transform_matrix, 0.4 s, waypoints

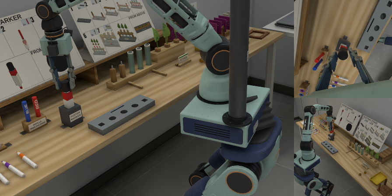R 564 169 952, -1 -2 -100, -93 -37 1, 42. Base. Camera -404 1167 1572, 47 -75 -47, -87 -49 -8
matrix: 0.368 -0.930 -0.006 0.564 -0.930 -0.368 -0.018 0.169 0.015 0.012 -1.000 0.952; gripper: 0.042
base: 0.000 0.000 0.000

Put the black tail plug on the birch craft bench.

matrix: 0.276 -0.961 -0.001 0.564 -0.961 -0.276 -0.018 0.169 0.017 0.006 -1.000 0.952; gripper: 0.020
